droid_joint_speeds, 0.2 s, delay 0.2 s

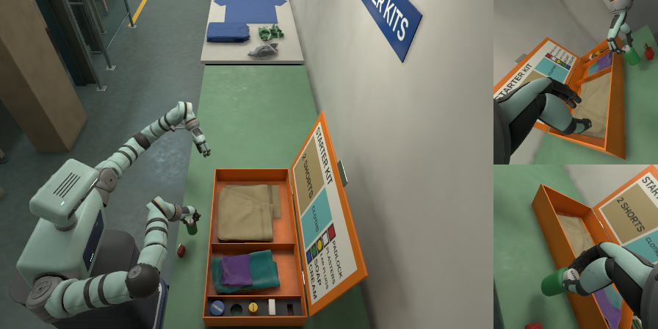R joints 121 29 -86 106 89 -78 106, 453 129 145, 1 1 -100, 87 50 2, 18, tips 13 23 104, 18 54 105, 3 55 105. L joints 31 76 23 92 143 -107 1, 490 419 242, 16 -20 -97, -62 74 -26, 32, tips 13 -17 104, 18 -62 105, 3 -62 105. Torso joints 160. Base. Camera 677 -549 1238, 1 67 -74, 100 0 0

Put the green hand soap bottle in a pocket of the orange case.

[0.08, 0.27, 0.07, -0.02, 0.26, -0.07, -0.20, 0.96, 0.000, 0.000, 0.000, 0.000, 0.000, 0.000, 0.000, 0.000, 0.000, 0.00, 0.00, 0.00, -0.01, 0.00, 0.00, 0.00, 0.60, 0.000, 0.000, 0.000, 0.000, 0.000, 0.000, 0.000, 0.000, 0.000, 0.000, 0.000, 0.000, 0.00]
